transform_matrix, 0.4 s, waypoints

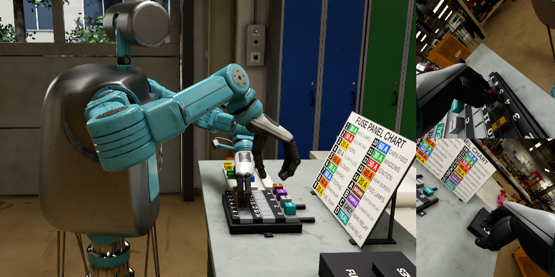R 416 -327 246, 0 0 -100, 100 1 0, 27, tips 15 26 124, 21 68 126, 4 68 125. L 392 -28 69, 1 -9 -100, 0 100 -9, 3, tips 16 -38 124, 22 -56 125, 4 -56 125. Base. Camera 218 -1284 559, 6 97 -24, 100 -6 1
right matrix: -0.010 1.000 -0.002 0.416 1.000 0.010 0.002 -0.327 0.002 -0.002 -1.000 0.246; gripper: 0.027; thumb: 0.015 0.026 0.124; index: 0.021 0.068 0.126; middle: 0.004 0.068 0.125
left matrix: -1.000 -0.003 0.006 0.392 -0.003 0.996 -0.088 -0.028 -0.006 -0.088 -0.996 0.069; gripper: 0.003; thumb: 0.016 -0.038 0.124; index: 0.022 -0.056 0.125; middle: 0.004 -0.056 0.125
base: 0.000 0.000 0.000

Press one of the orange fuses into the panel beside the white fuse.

right matrix: 0.001 1.000 -0.001 0.417 1.000 -0.001 0.001 -0.326 0.001 -0.001 -1.000 0.245; index: 0.021 0.067 0.126
left matrix: -1.000 -0.004 0.004 0.392 -0.004 0.996 -0.085 -0.026 -0.003 -0.085 -0.996 0.053; gripper: 0.000; thumb: 0.018 -0.061 0.114; index: 0.020 -0.040 0.118; middle: 0.004 -0.049 0.121
